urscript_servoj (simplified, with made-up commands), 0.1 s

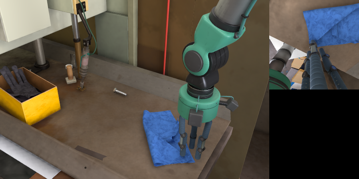R joints 60 -5 57 108 0 21 -92, 250 -381 34, 0 0 -100, 53 -85 0, 33. Torso joints 276. Camera 527 153 610, -17 -82 -54, -98 21 0
servoj([1.0469, -0.0904, 0.9876, 1.8830, 0.0006, 0.3614, -1.6034])
rq_move(190)
set_torso([0.276])

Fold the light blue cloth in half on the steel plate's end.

servoj([1.0858, -0.0913, 0.9415, 1.8604, 0.0003, 0.4329, -1.6417])
rq_move(186)
